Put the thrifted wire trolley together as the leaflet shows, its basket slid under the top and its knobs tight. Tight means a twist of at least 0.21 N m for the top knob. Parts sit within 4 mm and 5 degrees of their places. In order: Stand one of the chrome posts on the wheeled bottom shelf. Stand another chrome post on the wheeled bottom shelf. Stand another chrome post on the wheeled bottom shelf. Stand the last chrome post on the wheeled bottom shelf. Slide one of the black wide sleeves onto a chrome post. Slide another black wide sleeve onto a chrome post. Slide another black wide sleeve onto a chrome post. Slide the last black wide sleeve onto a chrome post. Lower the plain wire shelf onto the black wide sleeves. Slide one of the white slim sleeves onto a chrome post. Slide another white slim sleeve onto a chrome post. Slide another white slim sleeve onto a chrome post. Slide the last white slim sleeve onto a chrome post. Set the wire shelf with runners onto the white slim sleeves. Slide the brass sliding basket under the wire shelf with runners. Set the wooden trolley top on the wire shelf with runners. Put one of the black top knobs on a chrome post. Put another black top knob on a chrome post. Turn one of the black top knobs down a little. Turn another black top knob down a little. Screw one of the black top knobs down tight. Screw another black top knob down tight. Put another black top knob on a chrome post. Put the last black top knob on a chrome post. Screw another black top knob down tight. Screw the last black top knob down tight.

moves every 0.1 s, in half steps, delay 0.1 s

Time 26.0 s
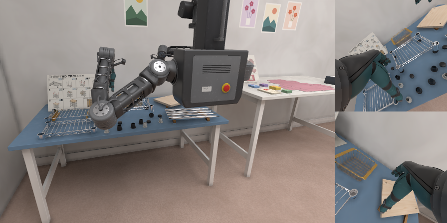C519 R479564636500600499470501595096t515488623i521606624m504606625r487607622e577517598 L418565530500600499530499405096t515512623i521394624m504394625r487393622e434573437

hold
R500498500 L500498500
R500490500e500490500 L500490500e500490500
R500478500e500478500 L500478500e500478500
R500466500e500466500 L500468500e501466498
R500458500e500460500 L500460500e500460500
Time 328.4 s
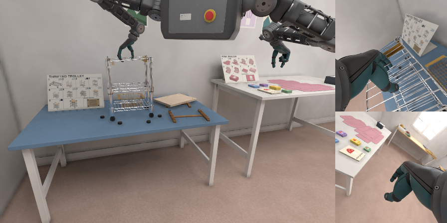C519 R670530551499600503598500521025t515519624i515575626m506544574r490540566e670492456 L429529593511599507595487528055t515488624i521415625m504420625r488416621e407438526

hold
hold
L500490500
L500480500
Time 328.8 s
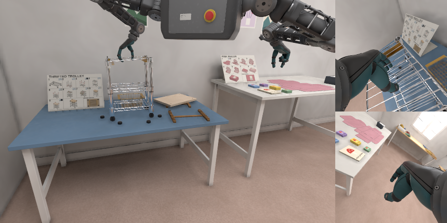C519 R670530551499600503598500521025t515519624i515575626m506544574r490540566e670492456 L429529593511599507595488528055t515488624i521416625m504420625r488416621e407438526

L500476500
L500476500
hold
hold
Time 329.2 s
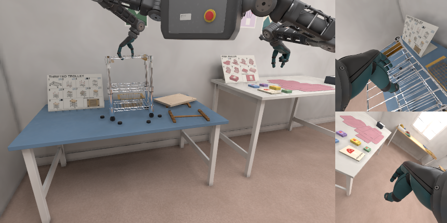C519 R670530551499600503598500521025t515519624i515575626m506544574r490540566e670492456 L429525593511599507595488528055t516488624i521415625m504420625r488416621e408437525

L500496500
hold
hold
hold
L500504503498500504500
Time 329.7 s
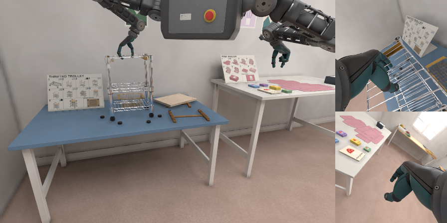C519 R670530551499600503598500521025t515519624i515575626m506544574r490540566e670492456 L429525592511599507595488528055t516488624i521415625m504420625r488416621e408437524

L501510504499500508500
L499508506499500508500
L498504504
L495500504
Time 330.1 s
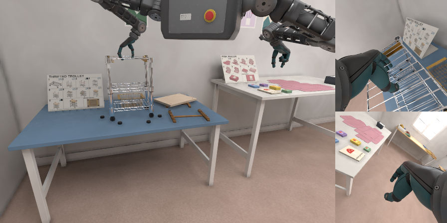C519 R670530551500600502598500521025t515519624i515575626m506544574r490540566e670492456 L429526593506600506596493528055t516488624i521415625m504420625r488416621e408438528

L496500501
hold
L498498497e500504493
L499498496e498504491
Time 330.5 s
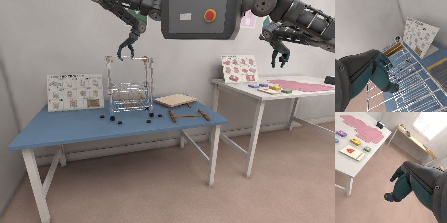C519 R670530551499600503598500521025t515519624i515575626m506544574r490540566e670492456 L428527593506600506596493528055t516488624i521415625m504420625r488416621e408438528

L500498493
L501500494
L503500498
L506500501
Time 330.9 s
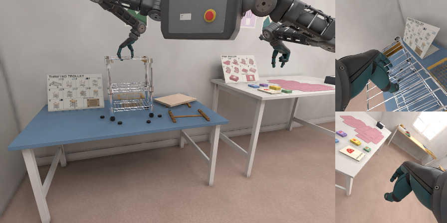C519 R670530551499600503598500521025t515519624i515575626m506544574r490540566e670492456 L428527592506600506596493528055t516488624i521415625m504420625r488416621e407438527

L506498501
L504498502
L504498505t500482498m500501499r501503500
L500500507
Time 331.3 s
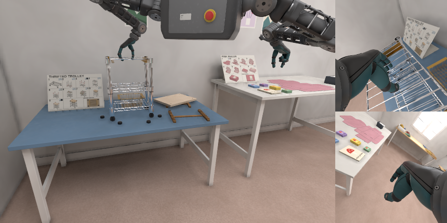C519 R670530551499600502598500521025t515519624i515575626m506544574r490540566e670492456 L429528592506600506596493528055t516488624i521415625m504420625r488416621e407439528

L498500507
L495500504
L494500502
L494500499
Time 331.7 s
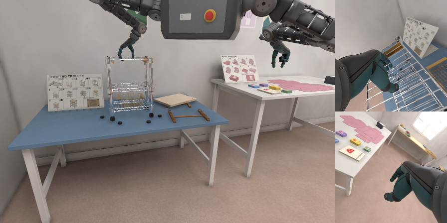C519 R670530551499600503598500521025t515519624i515575626m506544574r490540566e670492456 L429528593506600506596493528055t515488624i521416625m504421624r488416622e407439529

L496498495
L498498494
L501500494
L502500499
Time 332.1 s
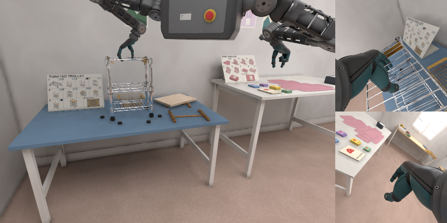C519 R670530551499600503598500521025t515519624i515575626m506544574r490540566e670492456 L429529593506600506596493528055t515488624i521416625m504421624r488417622e407439528

L504500502
L502500503
L501500504
L498504501
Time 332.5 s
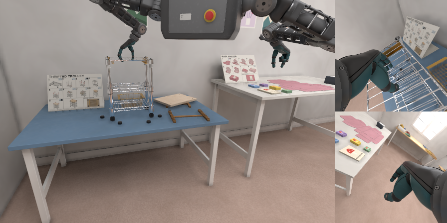C519 R670530551499600503598500521025t515519624i515575626m506544574r490540566e670492456 L429529593506600506596493528055t515488624i521416625m504421624r488416622e407439529

L498506501
L499506498
Lt501481498m500500501
hold
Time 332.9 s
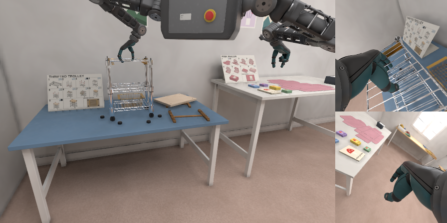C519 R670530551499600503598500521025t515519624i515575626m506544574r490540566e670492456 L429531593506600506596493528055t515488624i521416625m504421624r488416622e407439530

hold
L498504501
L498510501
L500516500
L500514500
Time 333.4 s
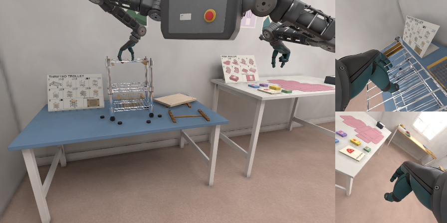C519 R670530551499600503598500521025t515519624i515575626m506544574r490540566e670492456 L429532593506600506596493528056t516489624i521416625m504421625r488417622e407439531

L500508500
hold
hold
hold
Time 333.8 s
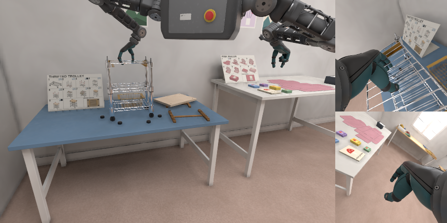C519 R670530551499600503598500521025t515519624i515575626m506544574r490540566e670492456 L429534593506600506596493528056t516488624i521416625m504421625r488417622e407440532

hold
L500500500498502501500t500491500i500507500r500501500
L500500500497500502500t499500500i500501500r500501500
L501498502497500502500t500502500i500498500m500498500r500498500
L500496500496500505500t500503500i500496500m500495500r500495500
L500496500496500505500t500507500i500492500m500489500r500491500
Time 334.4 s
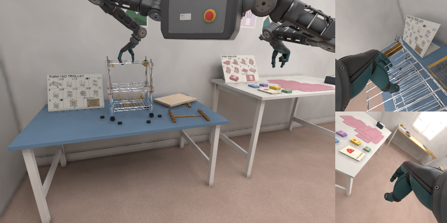C519 R669530551499600503598500521025t515519624i515575626m506544574r490540566e670492456 L429534593505600504596494528059t515491624i521414625m504420625r488416622e407440533

L500496500496500505500t500508500i500492500r500491500
L501496502495500504500t500505500i500495500r499496500
L500492500495500504500i500502500m500496500r499500500
L500484500t499501500m500495500
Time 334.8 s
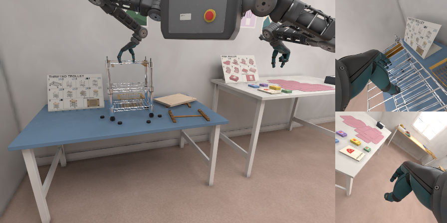C519 R670530551499600503598500521025t515519624i515575626m506544574r490540566e670492456 L429533593501600502596498528073t516496625i521406625m504412625r488407622e407440535

L499476498t499501500
L500474500m500499500r500501500
L500478500m500501500
L500488500
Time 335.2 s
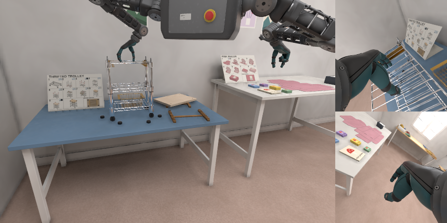C519 R669530551499600503598500521025t515519624i515575626m506544574r490540566e670492456 L429529593500600500596499528075t515498625i521409625m504408625r487408622e407440534

Lt500499500
hold
hold
R518496494 L500490500
R542494489500502500500 L500478500e501504492
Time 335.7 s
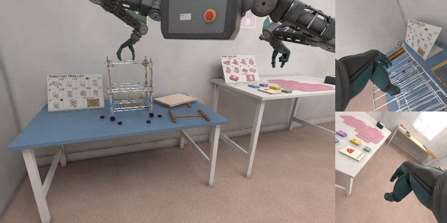C519 R670530551499600503598500521025t515519624i515575626m506544574r490540566e670492456 L429528593501600500596499528074t515497625i521409625m504409625r487409622e407439533

R576488478500504500500 L500464500500500503500e498502484
R602484469500504500500 L501456502
R619480456500506500500 L501458502
R622478446500506500500 L502470499
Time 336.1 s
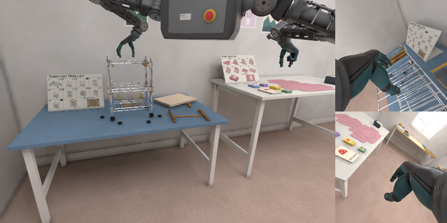C519 R683528547499600502598500519025t515519624i515575626m506544574r490540566e672483450 L429521593499600500596501528074t515497625i521409625m504409625r487409622e407439530

R617476435500506500500 L500484500
R609476429499504498500e495320466
R607472425499506498500
R607466430500506500500 L500500500
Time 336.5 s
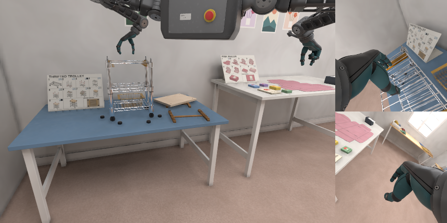C519 R706524535500600502599500515025t515519624i515575626m506544574r490540566e673455441 L429517593499600500596500528074t515497625i521409625m504409625r487409622e407439529

R605458449500508500500
R600452473500508500500
R579456496500508500500
R555468504500506500500
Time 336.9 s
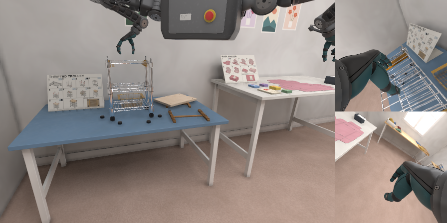C519 R727516524500600502599500510025t515519624i515575626m506544574r490540566e670441439 L429517593499600500596500528074t515497625i521409625m504409625r487409622e407439529

R528484504
hold
hold
hold
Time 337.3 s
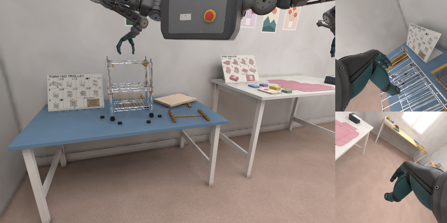C519 R735511525499600502600500508025t515519624i515575626m506544574r490540566e672446440 L429517593499600500596501528074t515497625i521409625m504409625r487409622e407439529

B500500501
B500500504
B500500510
B500500516
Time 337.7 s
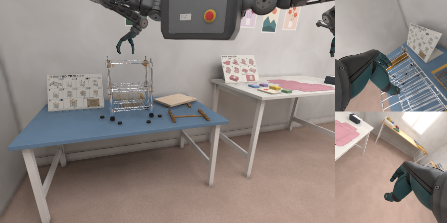C519 R735512526500600502600500508025t515519624i515575626m506544574r490540566e672446441 L428517592499600500596501529074t515497625i521409625m504409625r487409622e407439528

B500500522
B500500527
B500500533
B500500539
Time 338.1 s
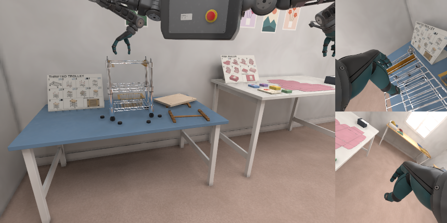C519 R732512539500600502599500515025t515519624i515575626m506544574r490540566e674446448 L422517585499600500594501535074t515497625i521409625m504409625r487409622e405439521

B500500544
B500500549
B500500554
B500500559
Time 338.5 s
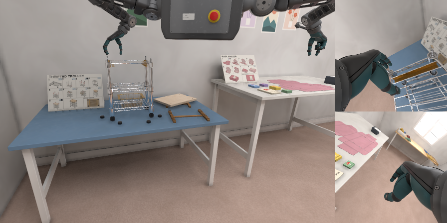C519 R724512563499600502596500527025t515519624i515575626m506544574r490540566e678446465 L411517570499600500589501546074t515497625i521409625m504409625r487409622e403439505

B500500563
B500500568
B500500572
B500500575
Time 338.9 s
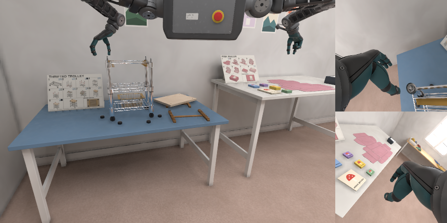C519 R708512595499600501590500544025t515519624i515575626m506544574r490540566e681446489 L399517546499600500579500561074t515497625i521409625m504409625r487409622e402439482

B500500578
B500500582
B500500585
B500500587
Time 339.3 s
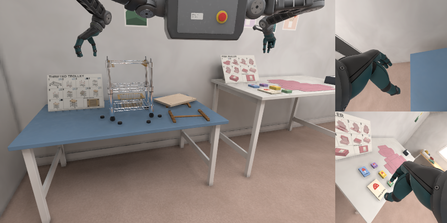C519 R681512630499600501578500562025t515519624i515575626m506544574r490540566e678446520 L390517514499600500564500577074t515497625i521409625m504409625r487409622e407439453

B500500589
B500500591
B500500592
B500500593
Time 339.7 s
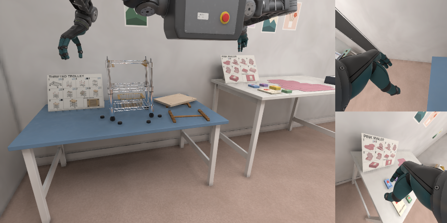C519 R642512661499600501560500580025t515519624i515575626m506544574r490540566e666446554 L389517477499600500543500590074t515497625i521409625m504409625r487409622e420439422

B500500594
B500500595
B500500594
B500500593
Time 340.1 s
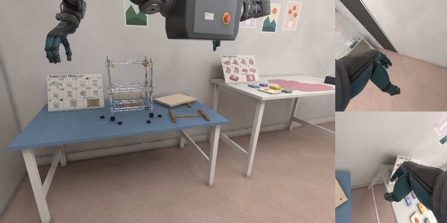C519 R594512683498600500538500593025t515519624i515575626m506544574r490540566e645447585 L397517439499600500518500598074t515497625i521409625m504409625r487409622e442439394

B500500592
B500500592
B500500590
B500500588
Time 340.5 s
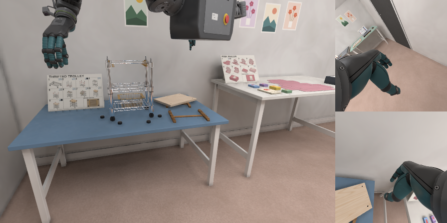C519 R543512691498600500513500599025t515519624i515575626m506544574r490540566e618447609 L415517405500600500492500600074t515497625i521409625m504409625r487409622e470439373

B500500586
B500500583
B500500580
B500500577
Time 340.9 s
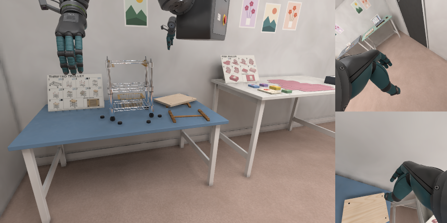C519 R496512687499600500489500599025t515519624i515575626m506544574r490540566e587447625 L439517379500600499469500595074t515497625i521409625m504409625r487409622e500439360

B500500573
B500500569
B500500565
B500500561
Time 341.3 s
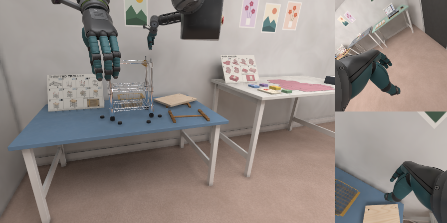C519 R458512674499600499469500595025t515519624i515575626m506544574r490540566e558446632 L463517361500600499450500587074t515497625i521409625m504409625r487409622e528439355

B500500556
B500500551
B500500546
B500500541
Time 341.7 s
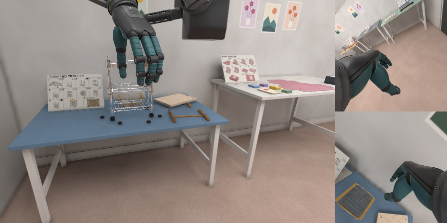C519 R430512660499600499455500589025t515519624i515575626m506544574r490540566e535446634 L484517351500600499438500578074t515497625i521409625m504409625r487409622e549439356

B500500536
B500500530
B500500524
B500500518
